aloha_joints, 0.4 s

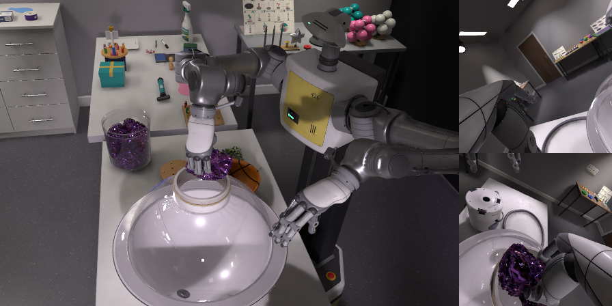R joints 100 22 -56 81 85 -91 36, 633 128 494, -18 -18 -97, 70 67 -26, 16, tips 15 27 135, 25 61 137, 6 59 135, -11 54 132. L joints 80 108 -65 109 -97 44 -147, 597 434 506, 38 0 -93, -93 0 -38, 104, tips 9 10 133, 25 -112 135, 6 -113 135, -11 -113 131. Torso joints 762. Base. Camera 1103 822 1204, -49 -62 -62, -81 59 5
[1.395, 1.878, -1.142, 1.901, -1.690, 0.763, -2.573, 1.00, 0.009, 0.010, 0.133, 0.025, -0.112, 0.135, 0.006, -0.113, 0.135, -0.011, -0.113, 0.131, 1.742, 0.387, -0.985, 1.420, 1.478, -1.583, 0.633, 0.16, 0.015, 0.027, 0.135, 0.025, 0.061, 0.137, 0.006, 0.059, 0.135, -0.011, 0.054, 0.132, 0.762, 0.000, 0.000, 0.000]

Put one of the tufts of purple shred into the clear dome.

[1.393, 1.880, -1.143, 1.903, -1.691, 0.761, -2.571, 1.00, 0.009, 0.010, 0.133, 0.025, -0.112, 0.135, 0.006, -0.113, 0.135, -0.011, -0.113, 0.131, 1.625, 0.390, -1.061, 1.523, 1.390, -1.493, 0.686, 0.01, 0.016, 0.036, 0.134, 0.025, 0.057, 0.136, 0.006, 0.058, 0.135, -0.011, 0.053, 0.131, 0.763, 0.000, 0.000, 0.000]
